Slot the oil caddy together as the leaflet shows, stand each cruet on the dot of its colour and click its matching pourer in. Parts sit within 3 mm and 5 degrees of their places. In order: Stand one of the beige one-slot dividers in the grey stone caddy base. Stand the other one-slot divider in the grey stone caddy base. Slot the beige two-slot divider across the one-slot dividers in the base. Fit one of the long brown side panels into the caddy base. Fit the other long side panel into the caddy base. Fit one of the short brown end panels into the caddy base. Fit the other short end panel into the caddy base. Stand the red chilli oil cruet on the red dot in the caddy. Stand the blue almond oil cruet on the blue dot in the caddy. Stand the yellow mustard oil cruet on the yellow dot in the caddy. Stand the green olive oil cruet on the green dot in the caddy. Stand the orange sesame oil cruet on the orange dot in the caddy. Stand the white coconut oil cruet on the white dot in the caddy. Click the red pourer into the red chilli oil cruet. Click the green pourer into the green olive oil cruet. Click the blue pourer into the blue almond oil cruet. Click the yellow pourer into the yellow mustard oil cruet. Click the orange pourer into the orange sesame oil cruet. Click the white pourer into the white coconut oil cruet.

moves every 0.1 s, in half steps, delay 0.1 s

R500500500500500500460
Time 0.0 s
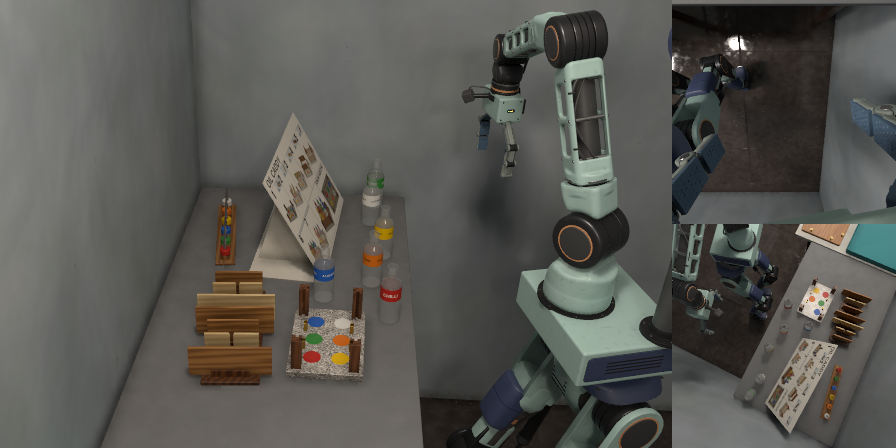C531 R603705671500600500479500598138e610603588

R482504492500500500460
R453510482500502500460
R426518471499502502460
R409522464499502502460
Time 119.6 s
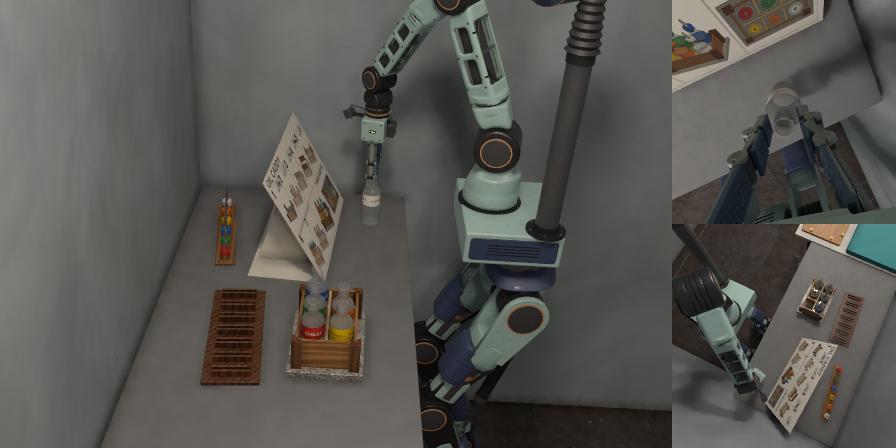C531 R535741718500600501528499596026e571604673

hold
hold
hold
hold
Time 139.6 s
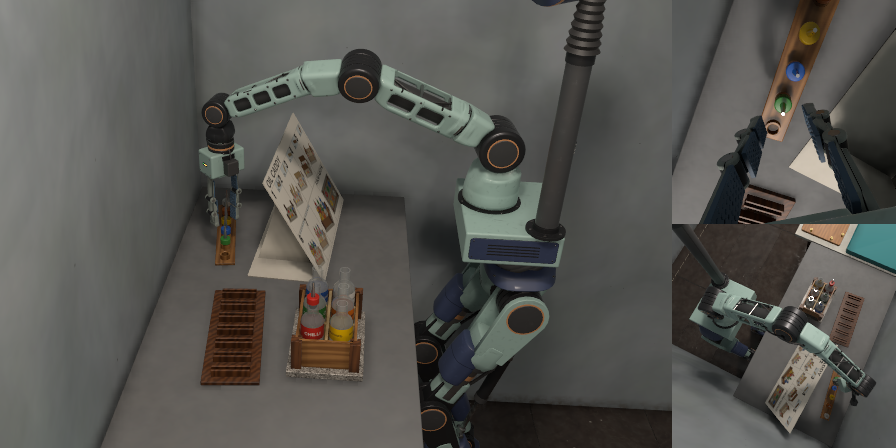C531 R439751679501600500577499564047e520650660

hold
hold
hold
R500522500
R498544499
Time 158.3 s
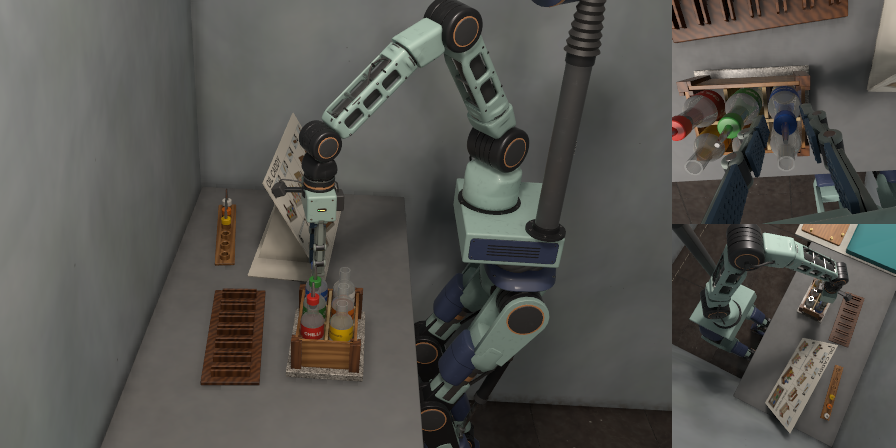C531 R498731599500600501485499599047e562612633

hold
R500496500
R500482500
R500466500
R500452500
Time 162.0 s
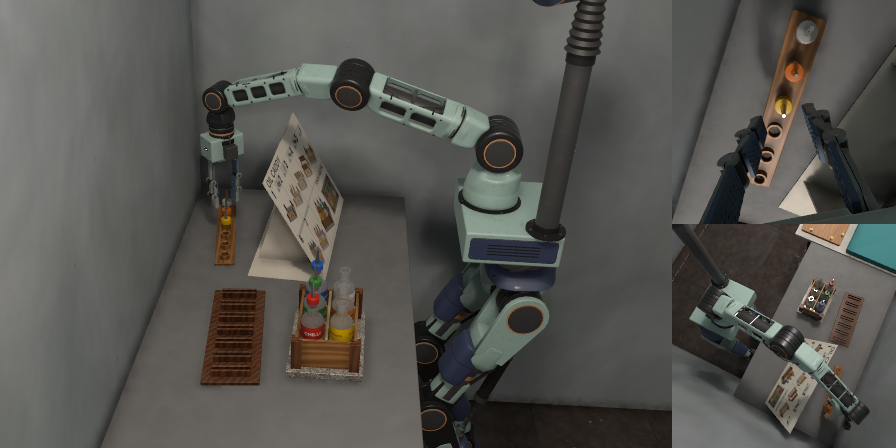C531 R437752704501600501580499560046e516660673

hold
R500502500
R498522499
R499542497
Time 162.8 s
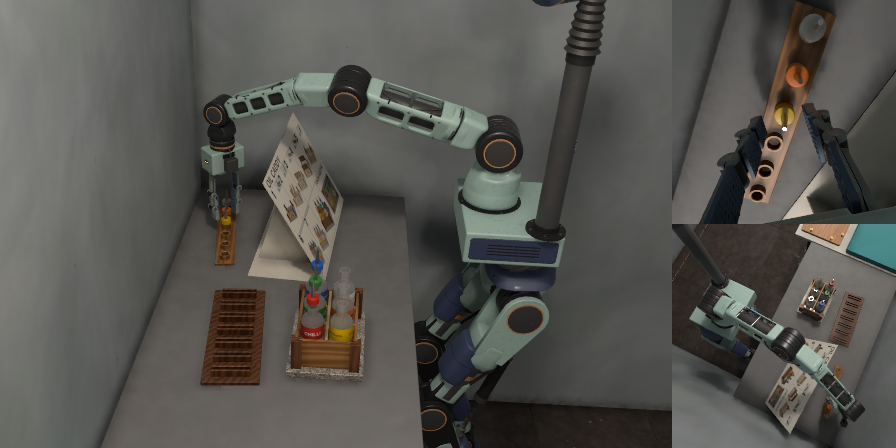C531 R437762703500600500580499560046e515664673

R500514500
hold
hold
R500500500500500500460
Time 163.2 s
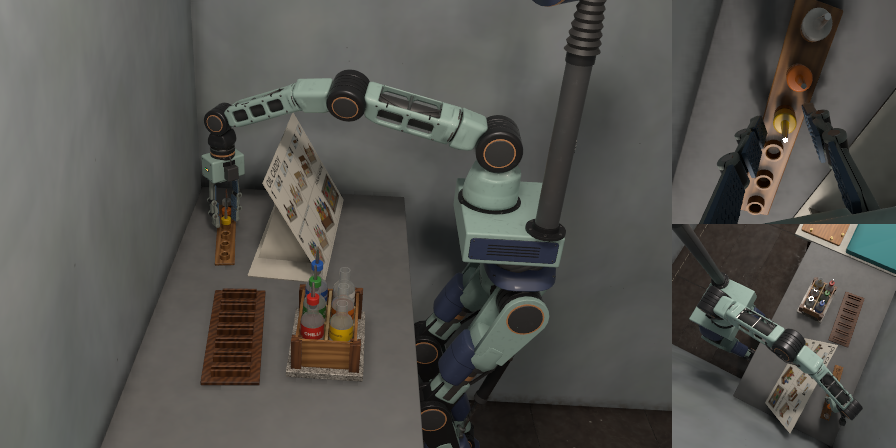C531 R437766703500600501580500560046e515667674

R500500500500500500460
R500500500500500500460
R500500500500500500460
hold
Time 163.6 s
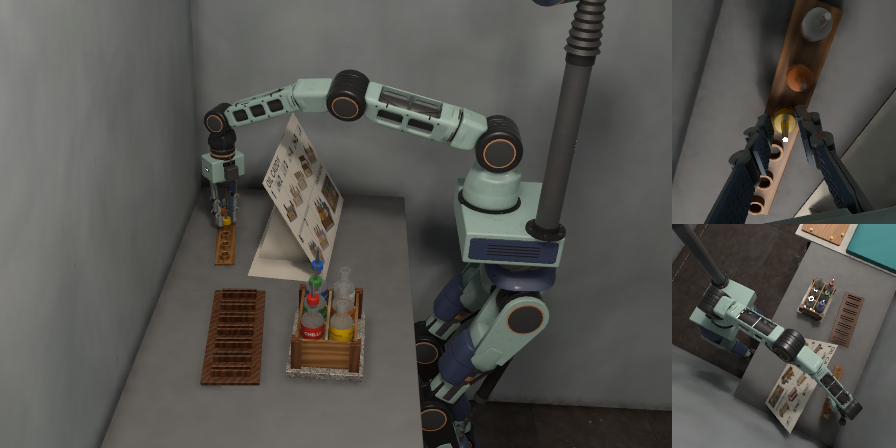C531 R437766703500600501580500560025e515667674

hold
hold
hold
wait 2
R500478500
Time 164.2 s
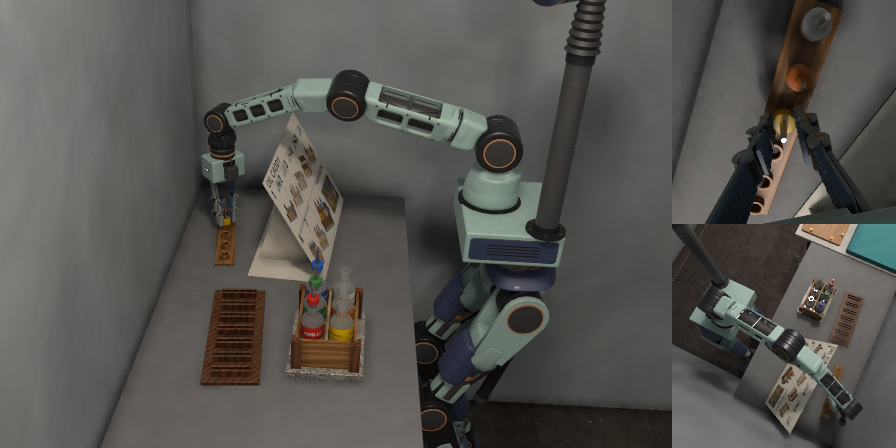C531 R437766703500600501580500560024e515667674

R500456496500498500500
R504436471500490500500
R508432445501484498500
R509430421501480498500
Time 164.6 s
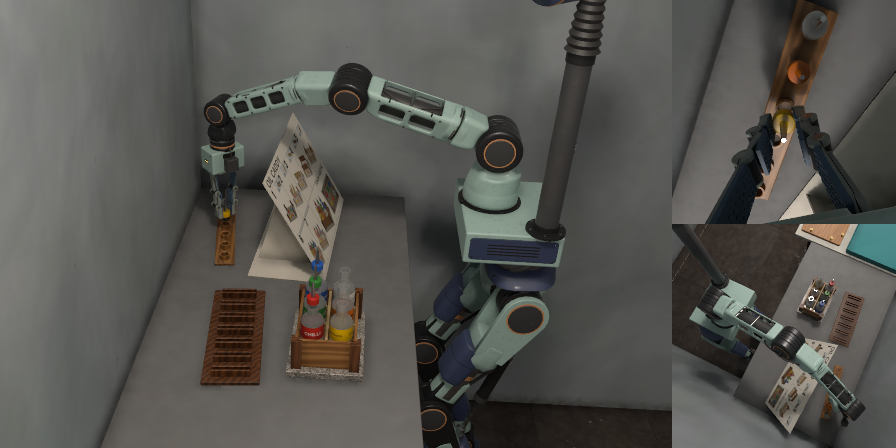C531 R437758701500600500578500562024e516660672

R512438411499478497500
R513444408498478499500
R516450405500480500500
R519454404501480498500e526458444
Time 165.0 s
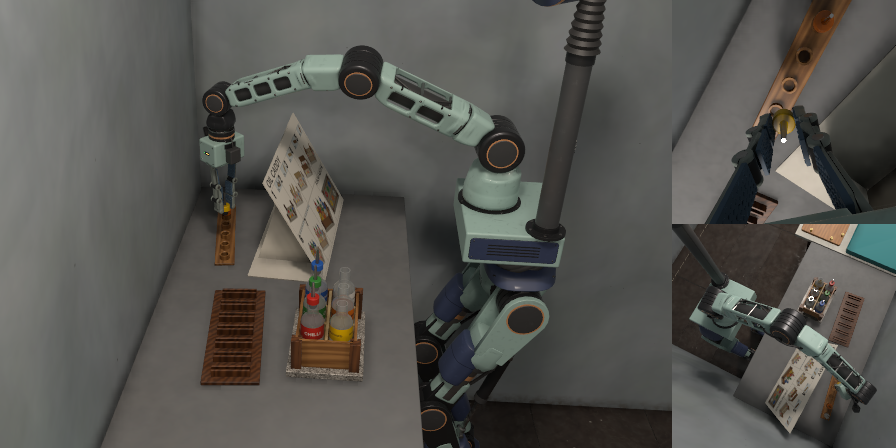C531 R439744682500600500567500574024e521647661

R522456403499480497500
R526462402499480497500
R531464402500480500500
R531466400500480500500
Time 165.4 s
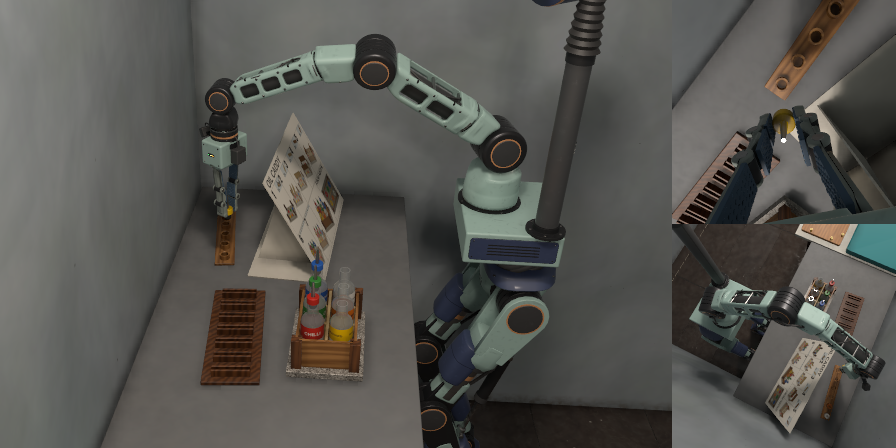C531 R444734661500600501555499583024e527637650

R535468402501480498500
R540470406499480497500
R545470408498480499500
R555470411498480499500
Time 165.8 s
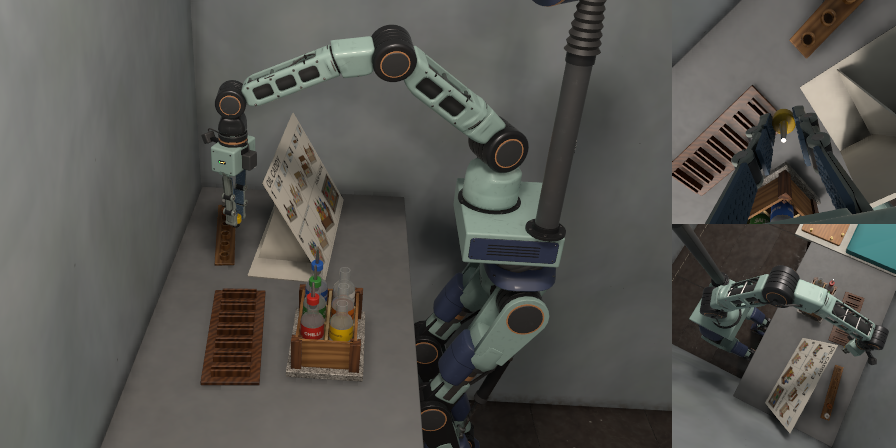C531 R452727639500600501542499591024e536629641

R562470415501480498500
R565470419501480498500
R569472420499480497500
R570472421498478499500
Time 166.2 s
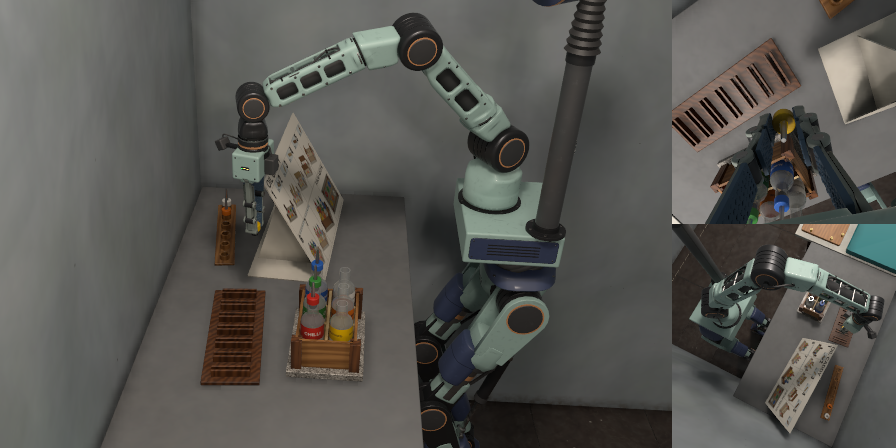C531 R465720620500600501527499596024e547621635

R570472421500480500500
R570472421501480498500
R569474420501480498500
R570478421501480498500
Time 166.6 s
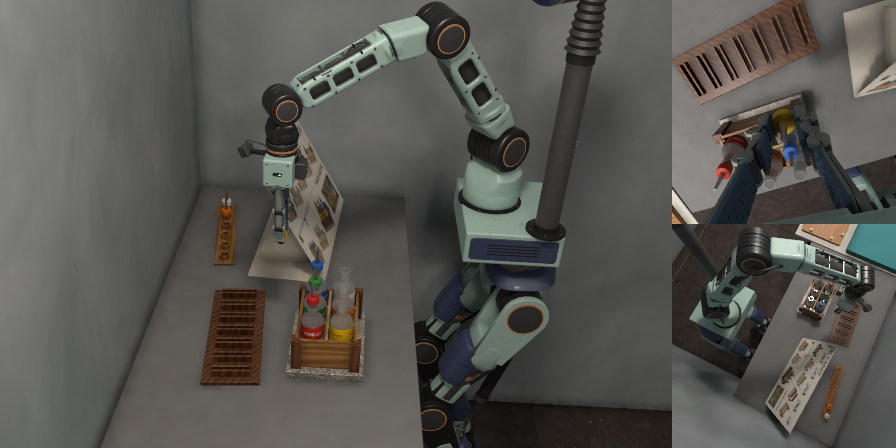C531 R480714602499600501512500599024e558614632

R573482420499480497500
R570492421498478499500
R570506421500478500500
R569526425501478498500
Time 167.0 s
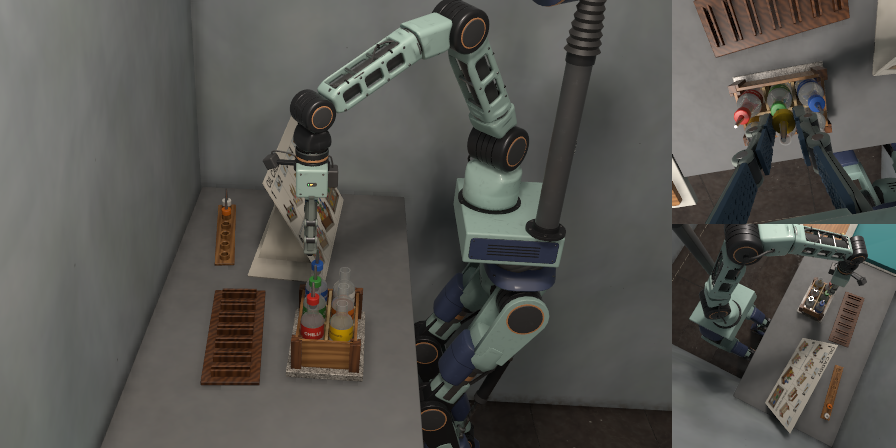C531 R496710585500600500495500600024e566611629

R564542431499478497500
R545548450498482499500e510510472
R529546467498486499500e506510476
R516534483e499508487
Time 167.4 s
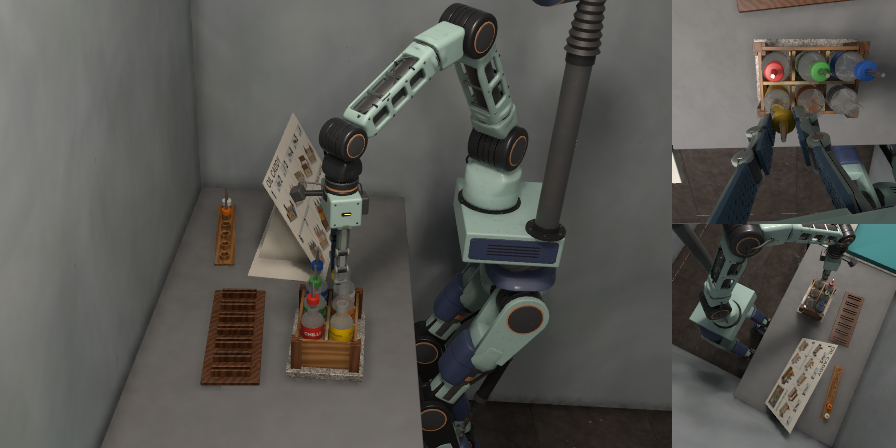C531 R509718570500600501480499598024e569612623

R504518495e497504497
R499506502
hold
hold
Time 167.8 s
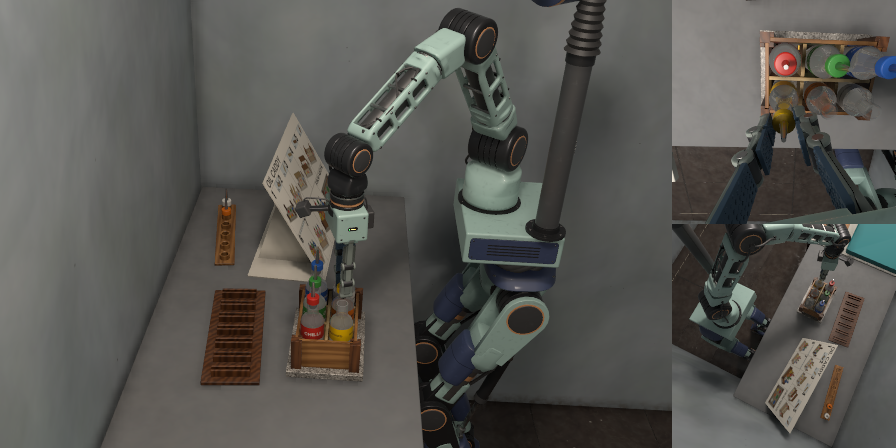C531 R511723568501600500477500597024e568614621

hold
R501512498
R501524498
R500530500
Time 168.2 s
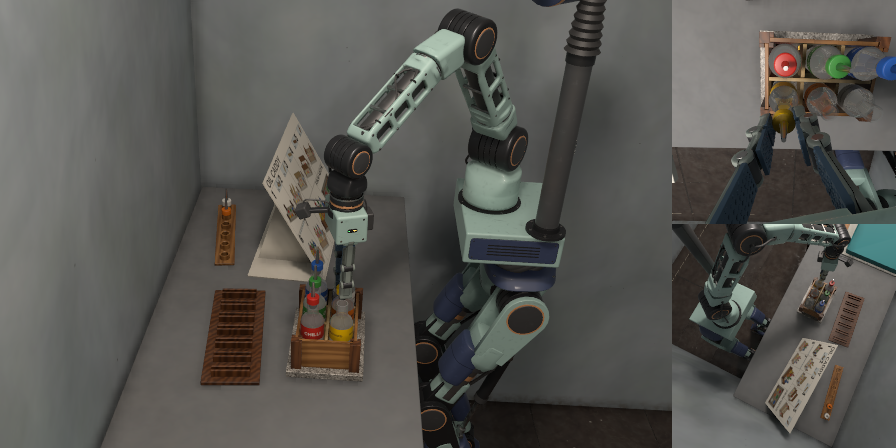C531 R511725568501600500477500597024e568614621

R502528501499500502500
R500526500
R500524500
hold
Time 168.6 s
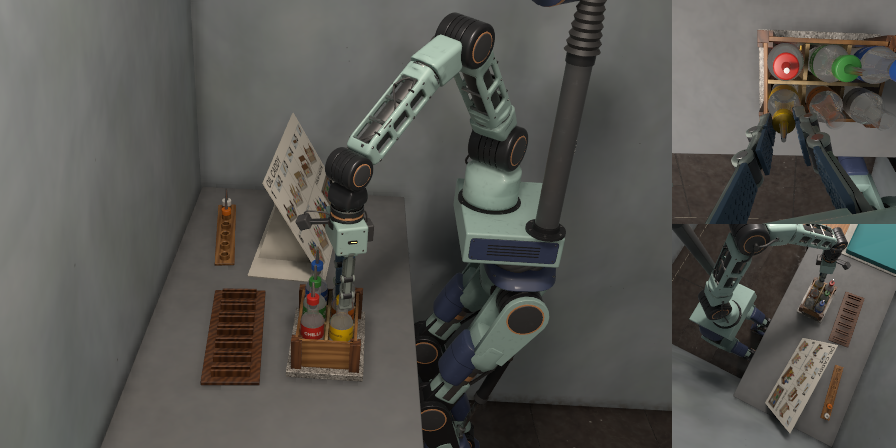C531 R511731568500600500477500597024e567615620

R500512500
R500512500
hold
R500510500
R500494500
R500480500
R501478503
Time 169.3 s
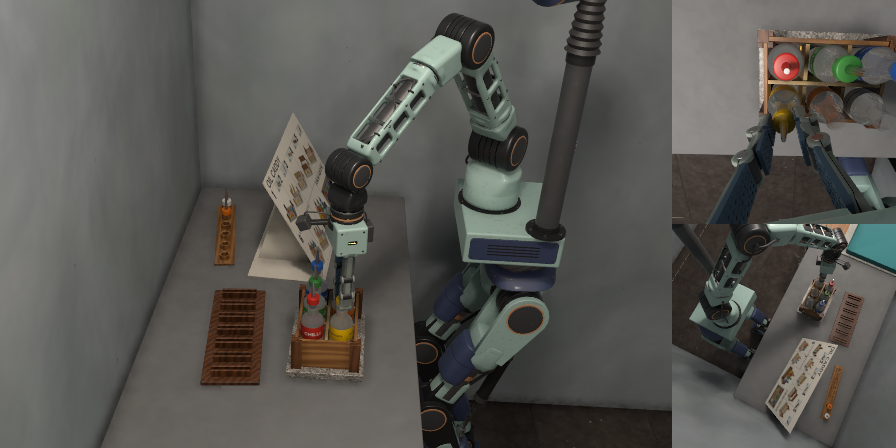C531 R511731568500600500477500597024e566616620

hold
hold
hold
R499508497
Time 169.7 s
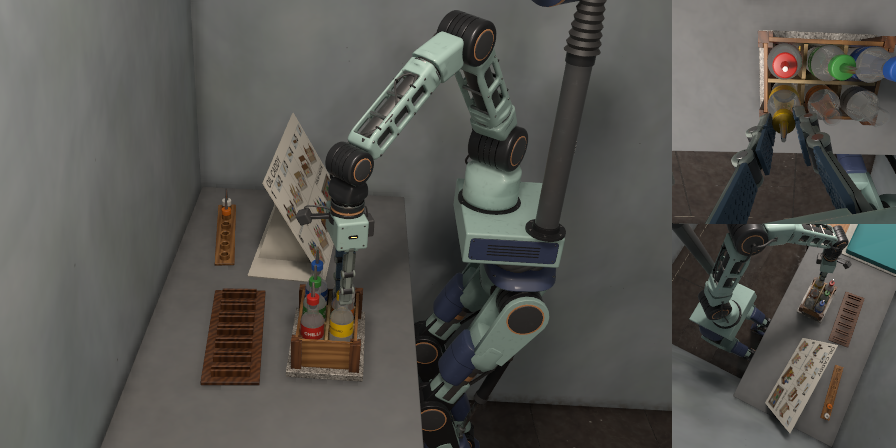C531 R511728568500600500477500597024e567615621

R499516497
R499516497
R500508500
R500504500
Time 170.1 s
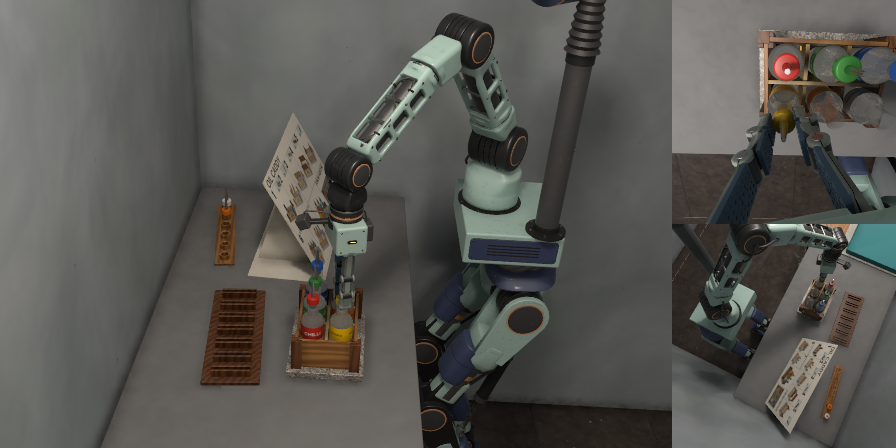C531 R511730568500600500477500597024e566616619

hold
hold
R500500500500500500522
hold
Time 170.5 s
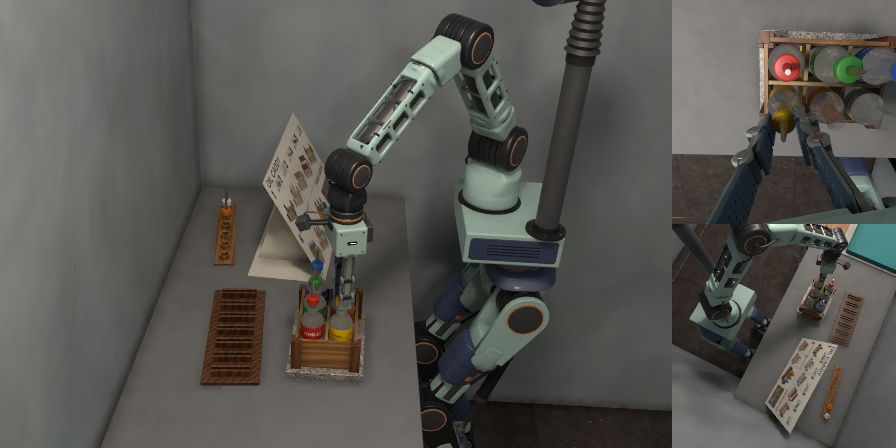C531 R511731568500600500477500597025e566616619

hold
hold
hold
hold
R500492500
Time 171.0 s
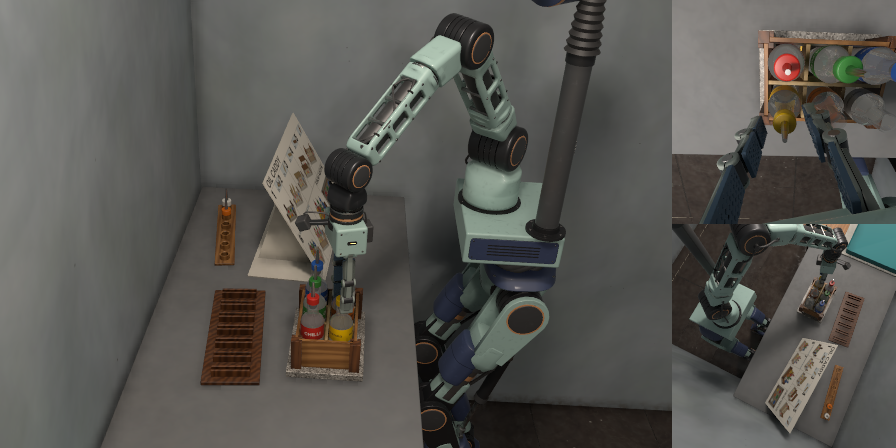C531 R511731568500600500477500597047e566616619

R500476500
R500458500
R500444500
R491438511502504501500
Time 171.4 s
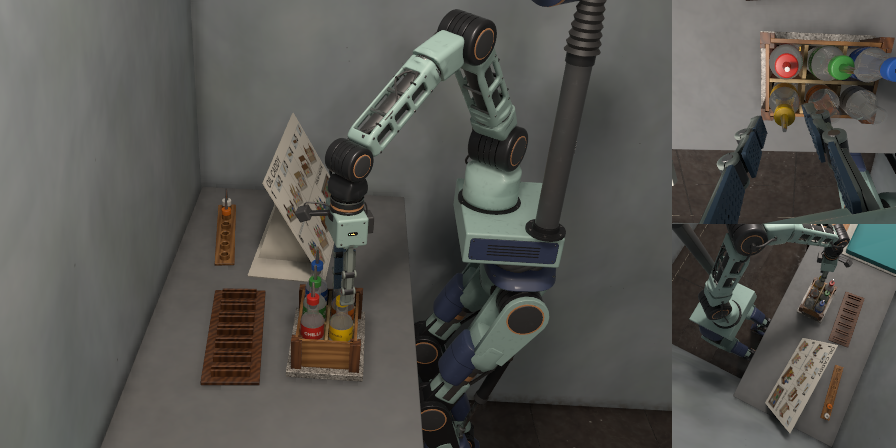C531 R511724568500600500477500597047e568614621

R475436533503510499500
R459444556501516498500
R447454573498518499500
R443464582500516500500
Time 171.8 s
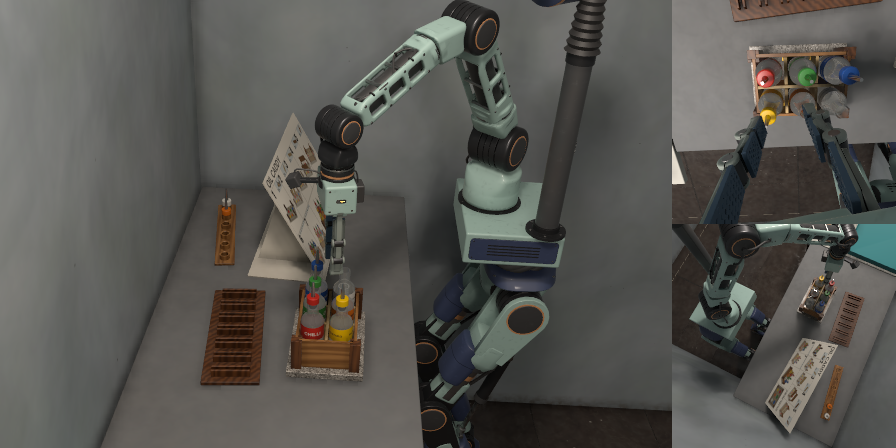C531 R504711577500600500486500599047e569611627

R442470586500516500500
R439474587500516500500
R440476590500516500500
R441478588502516501500
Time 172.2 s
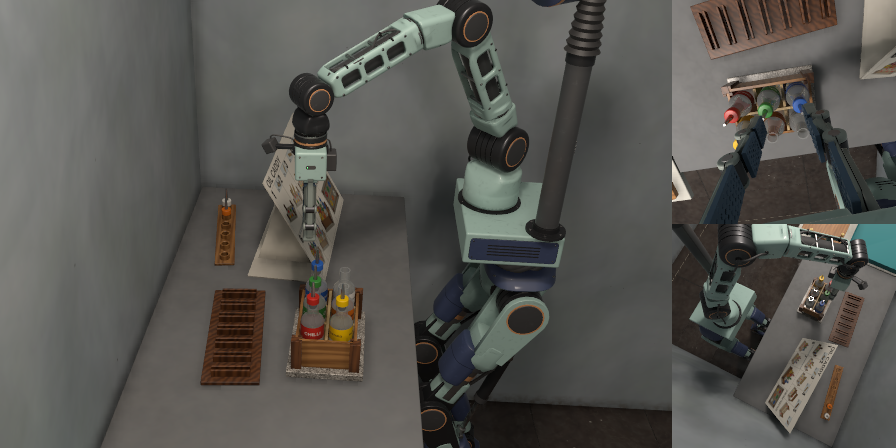C531 R492704596500600500498500600047e567609634

R441478588502516501500
R442478586500514500500
R442478591500516500500
R443482589502516501500
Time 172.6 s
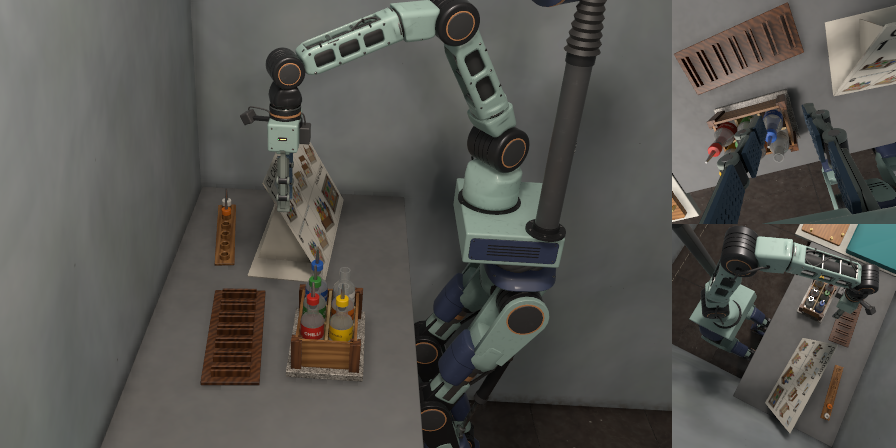C531 R479699616500600499510501600047e562610639

R441484588502516501500
R440488590500516500500
R442494591500516500500
R444504591502516501500
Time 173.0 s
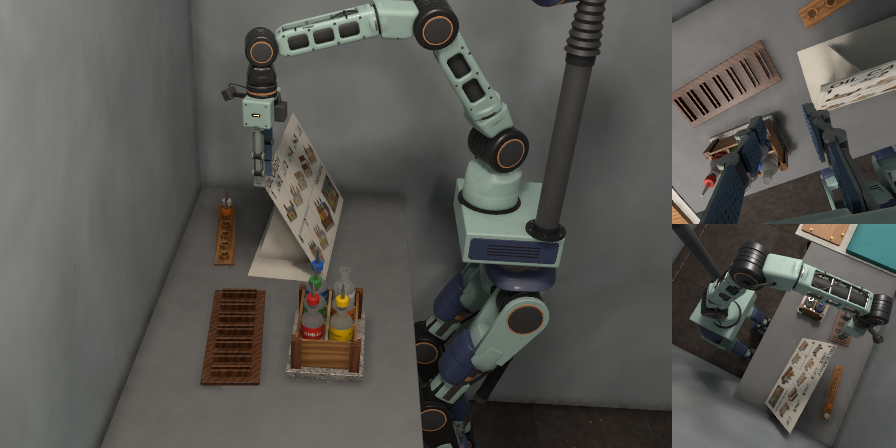C531 R466696636500600500522500598047e554613643

R448520591502516501500
R453536591500516500500
R459546591500516500500e458532523
R465552587501516503500e463530521
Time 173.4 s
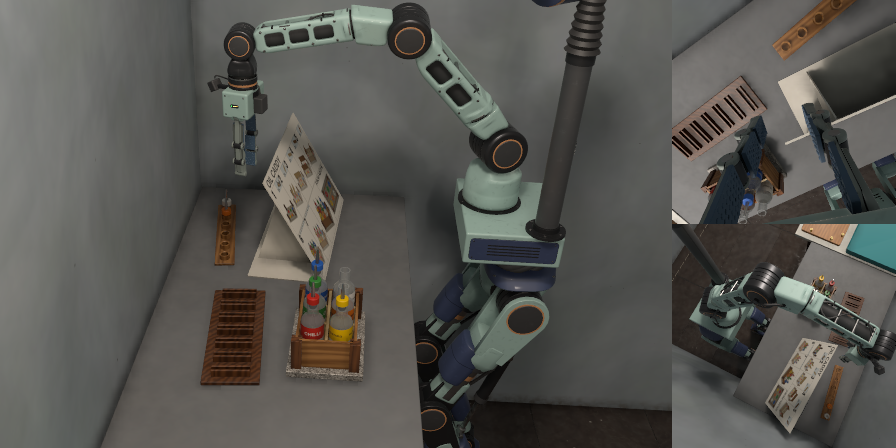C531 R455701656501600500534500594047e543620649

R470556585501516503500
R471558588501516503500
R472560586500516500500
R471560583500516500500
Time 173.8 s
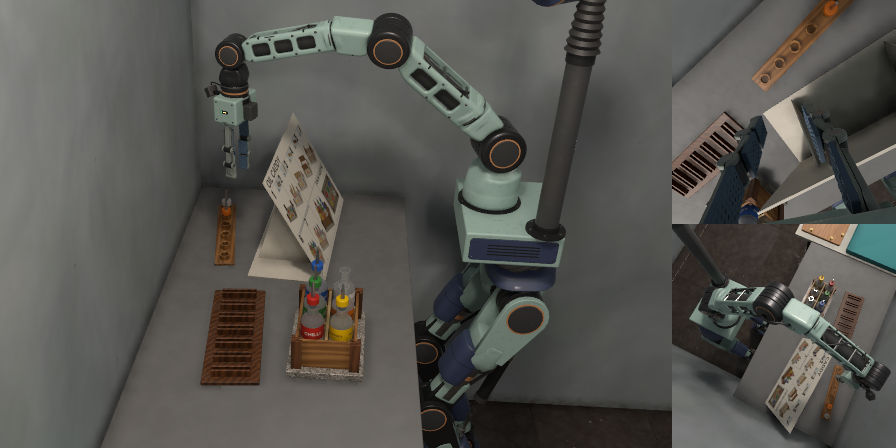C531 R449714675501600500545500589047e534628655

R473562584501516503500
R473562584501514503500
R473562584502514501500
R473566584500516500500
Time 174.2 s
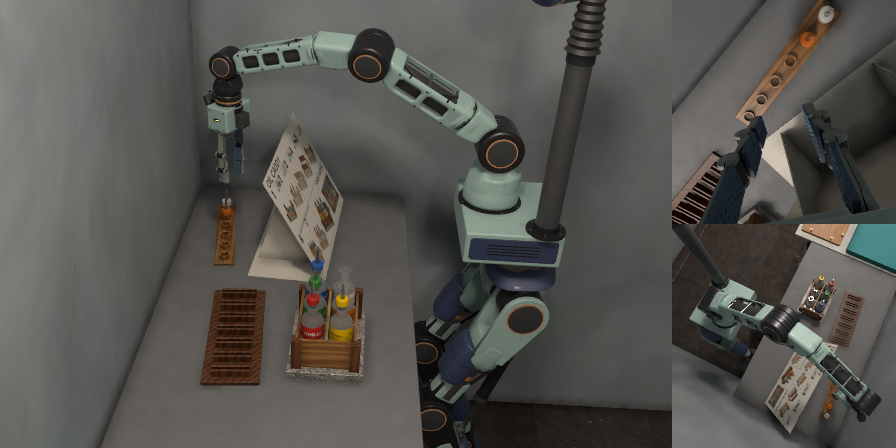C531 R443727694501600500555499583047e525640665

R474568582499518502500
R477568575501516503500
R480570563501514503500
R484562543501512503500
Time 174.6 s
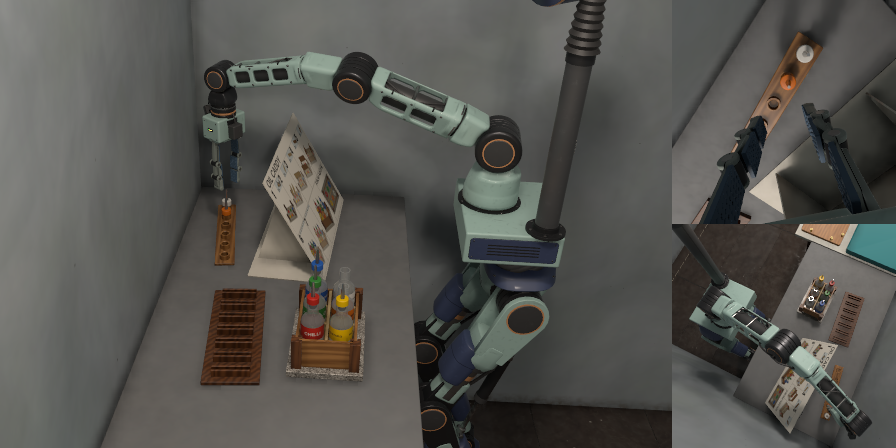C531 R438743711501600500565499576047e518657677

R490548524
R496528509502504501500
R499510502
hold
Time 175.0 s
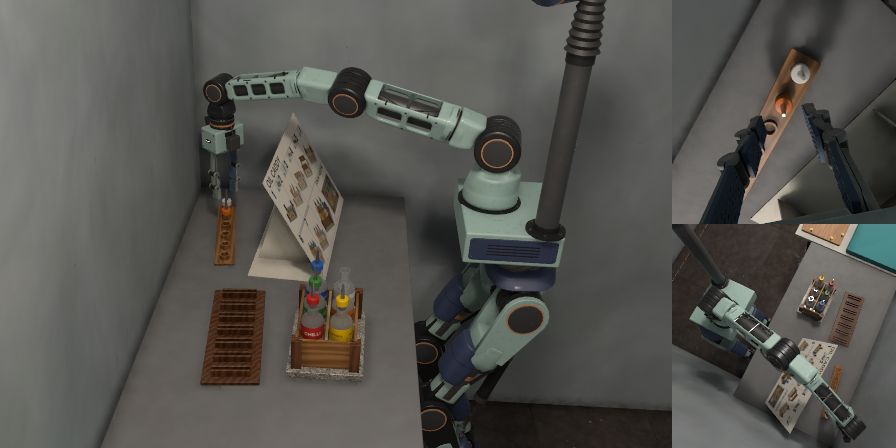C531 R436752716501600500569499573047e516668682

hold
hold
R500522500503500503500
R500544500504498506500
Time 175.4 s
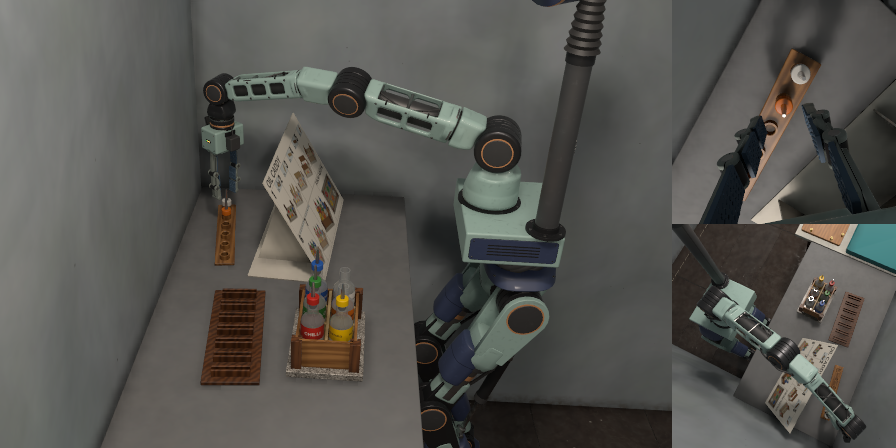C531 R436752716500600501569499573047e516668682

R500554500504498506500
R500552500503500503500
R500542500
R500530500
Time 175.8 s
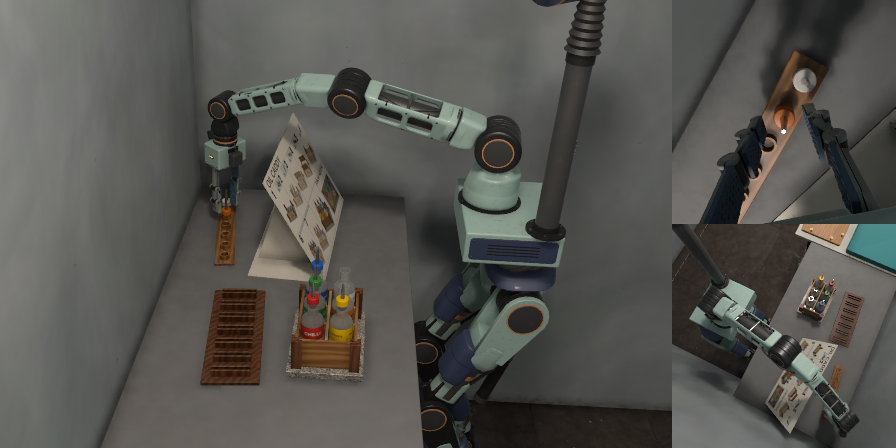C531 R436763716497600503568500573047e515668680

R500516500
hold
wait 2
R500498500500500500460
R500500500500500500460
